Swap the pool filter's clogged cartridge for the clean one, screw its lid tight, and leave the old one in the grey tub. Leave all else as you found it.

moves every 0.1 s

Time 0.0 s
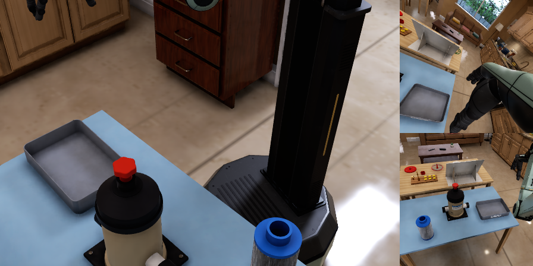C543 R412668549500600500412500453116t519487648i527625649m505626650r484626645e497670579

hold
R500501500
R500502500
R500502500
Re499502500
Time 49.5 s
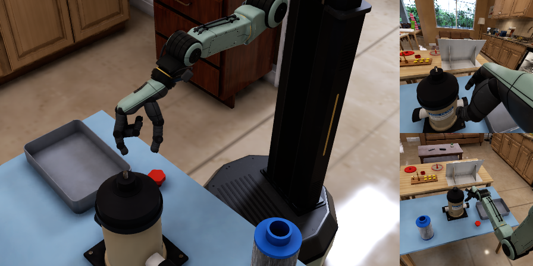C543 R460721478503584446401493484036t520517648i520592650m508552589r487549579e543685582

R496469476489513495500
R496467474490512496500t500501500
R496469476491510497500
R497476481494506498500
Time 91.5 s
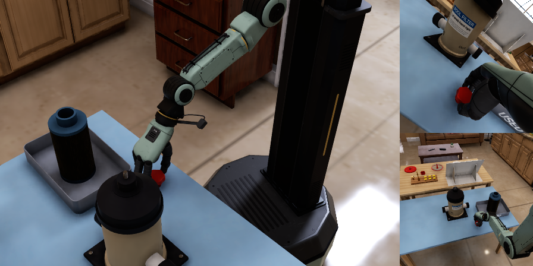C543 R466784512500600500433500426041t519527648i531587650m508586649r487548577e543686584

R500498500t504535489i498479495m499483494r500500497
R500492500r500500497
R500484499500499500500r500500497
R500475496500496500500r500501497
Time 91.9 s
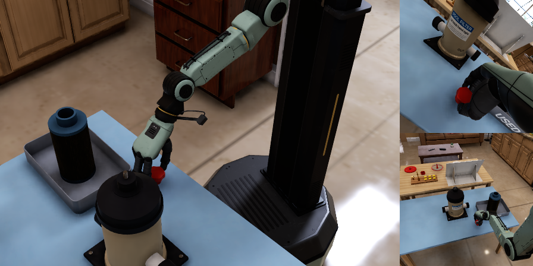C543 R466779512500600500434500425040t519527648i531587650m507585649r487548573e544686585

R499467492500492500500
R499460488500488500500m500484495r500501497
R498455484500485500500
R498455483500483499500
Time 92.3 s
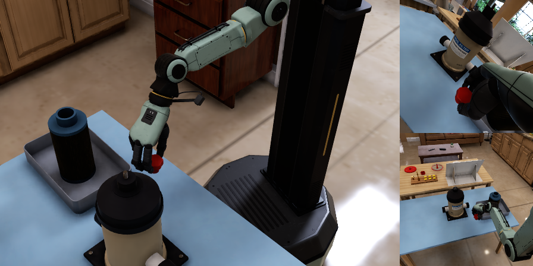C543 R465760506499600500450500414040t519527648i531586650m508585649r487550569e545686586

R498458484500482499500r500501498
R498462484500481499500
R498464483500481499500
R497465483500482499500
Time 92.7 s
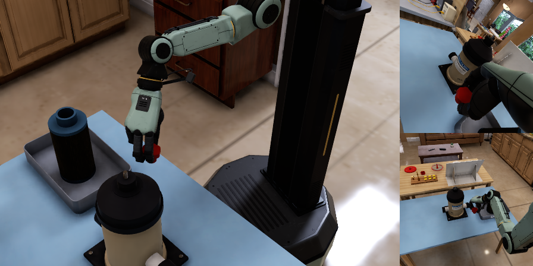C543 R465744499499600500476500403040t519527648i531586650m508585649r487551568e538685581

R497467483500482499500
R497468483500481499500
R497468483500481499500
R497469482500482499500
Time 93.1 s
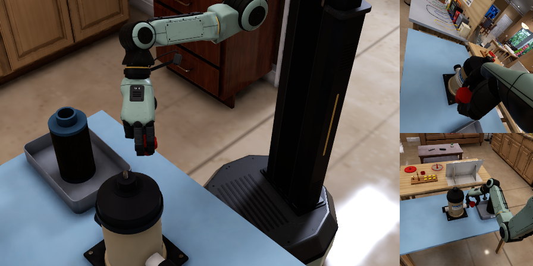C543 R464729492499600500504500400040t519527648i531586650m508585649r487551568e528682574

R497470481500482499500
R497471480500482499500
R497471478500482499500
R496471477500482499500
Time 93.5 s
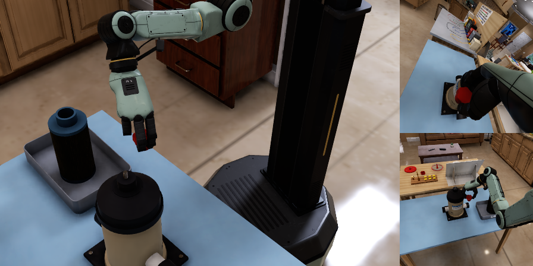C543 R462717483500600500531500405040t519527648i531586650m508585649r487551568e516677564

R495471476500482500500
R495472473500482500500
R495473470500482499500
R494475466500482499500
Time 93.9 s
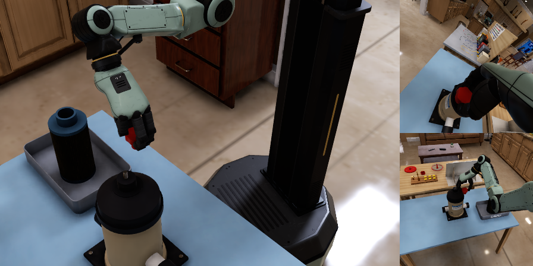C543 R460705470500600500557500418040t519527648i531586650m508585649r487551568e504666550

R493479463500483500500
R494486467500487500500
R495494472500491500500
R495498475499493500500
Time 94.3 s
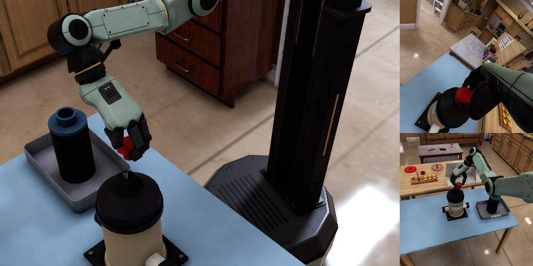C543 R458700456501600501571500430040t519527648i531586650m508585649r487551568e494649535

R495499476499494501500
R495501479500495501500
R497502484500496500500
R499501492
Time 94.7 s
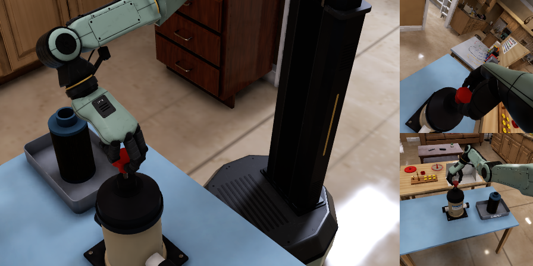C543 R456701448501600501576500435040t519527648i531586650m508585649r487551568e488634525

hold
hold
hold
hold
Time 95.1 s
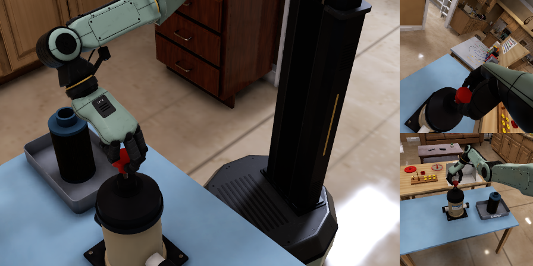C543 R456700448500600501576500435040t519527648i531586650m508585649r487551568e488633525

R499501500
R500503500t505536489r500501500
R500505500
R500505500
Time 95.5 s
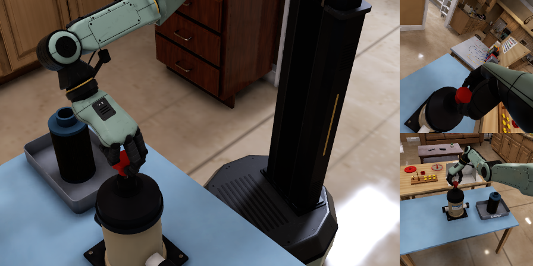C543 R456702448500600501576500435040t520527648i531586650m508585649r487551568e488633525

R500505500
R500505500
R500506500
R500505500
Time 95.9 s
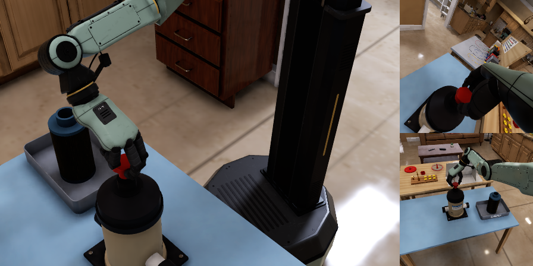C543 R456705448500600501576500435040t520527648i531586650m508585649r487552568e487632524

R500505500
R500504500
hold
hold
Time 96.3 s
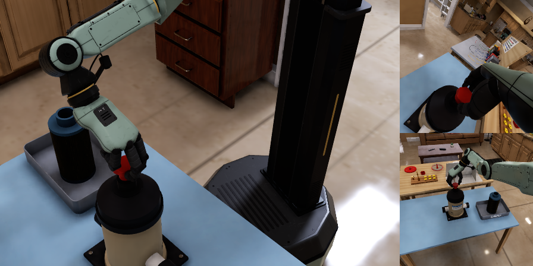C543 R456706448500600500576500435040t520527648i531587650m508585649r487552568e487630524

R499502500500507500500
R499502500500514500500
R500503500500516501500
R499503500500516501500
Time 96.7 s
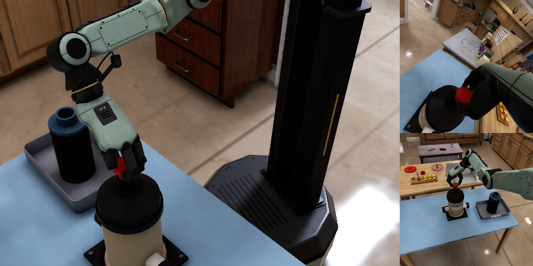C543 R456706448500600501562501422040t520527648i531587650m508585649r487552568e491642529

R499503500500516500500
R499503500500521500500
R500503500500527500500
R500503500500530500500
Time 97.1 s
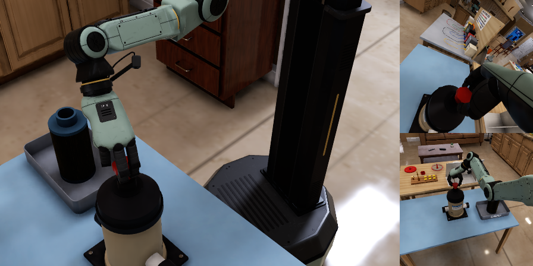C543 R456706448500600501532500405040t520527648i531586650m508585649r487552568e499654536

R500503500500531500500
R500503500500533501500
R500503500500534501500
R500503500500533501500
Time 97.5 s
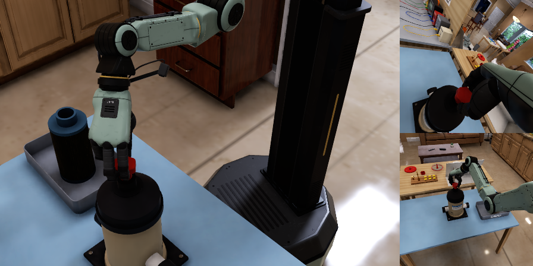C543 R456706448500600500482500402040t520527648i531586650m508585649r487552568e509665542

R500503500500533501500
R500503499500533500500
R500503499500533500500
R500503499500533501500
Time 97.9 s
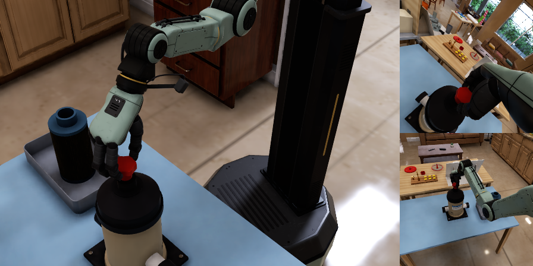C543 R456706448501600500437500422040t520526648i531586650m508584649r487552568e517669544

R500503499500533501500
R500503499500533501500
R500503499501533501500
R500503499501534500500
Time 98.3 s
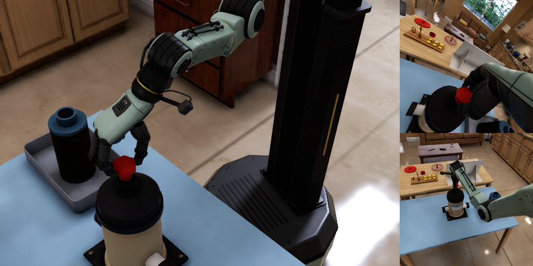C543 R457706448500600500407500462040t520526648i531586650m508585649r487552568e522668539

R500503499500535500500
R500503499501535501500
R500503498501535501500
R500503498501535500500
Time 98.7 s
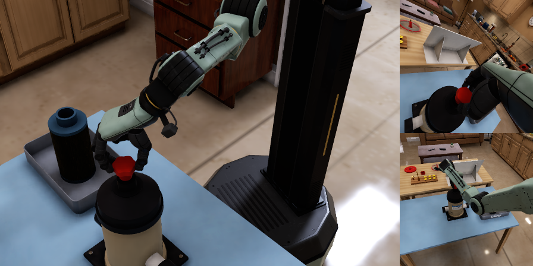C543 R457706448500600500401500515040t519527648i531586650m508585649r487552568e522660528

R500503499501534500500t503523494i498488497m500491497
R499503499501531500500t501504500i500498500m500498500
R499503499500523500500t501500500i500501500m500501500
R500503499500512500500t502500500
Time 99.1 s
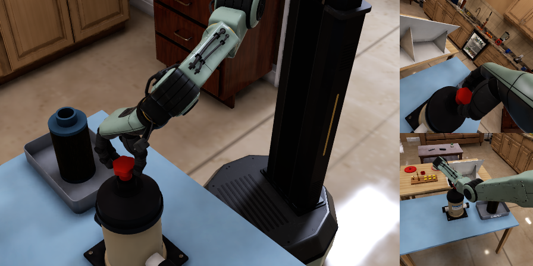C543 R457706448500600500414500552044t517524649i531587650m508586650r487552568e519647516

R500502500501500500500t502500500i500502500
R500500500501487500500m500501500
R500499500500478500500t501497500i500504500m500504500
R500499500499473500500t500497500m500504500
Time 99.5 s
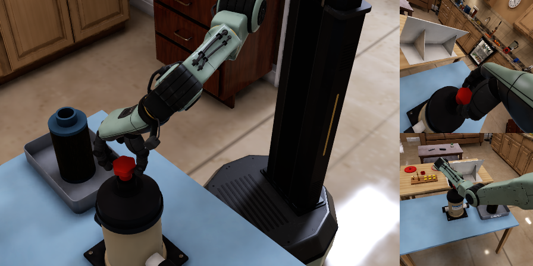C543 R457706448500600500405500531049t519522649i531590650m508589650r487552568e520652520

R499499500500468500500t500497500i500502500
R499500500500464500500r500498504
R499500500499464500500t501500500r500499506
R500500501499465500500t500501500r500499506
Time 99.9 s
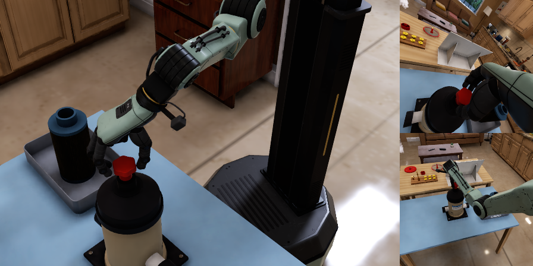C543 R456706448500600501402500478052t520520649i531591650m508591650r487550572e522664533

R500500501499466500500r500499507
R500500500499467499500m501500500r500499506
R499500500500468499500r500499505
R499500500500468500500
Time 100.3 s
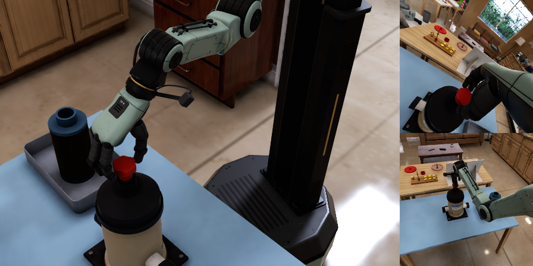C543 R456706448499600501426500433051t519521649i531591650m508591650r487549579e520669541

R500501500499468499500
R500500500499468499500
R499499500499467499500
R500500500500467499500
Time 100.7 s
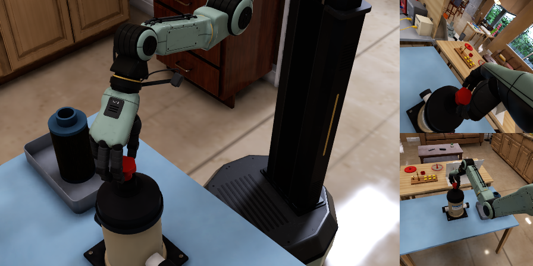C543 R456706448499600501467500405051t519521649i531591650m509591650r487549580e515668544

R500501500500467499500
R499500500500467498500
R499500500500466498500
R500499500500465499500
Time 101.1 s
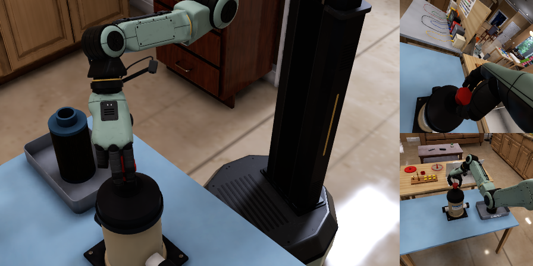C543 R456706448499600501519501402051t519521649i531591650m509591650r487549580e505661540

R500499500500466499500t500503500i500497500m500497500
R500499500500470498500t500505500i500495500m500495500
R500499500500478498500t500505500
R500499500500489499500t500499500i500495500m500495500
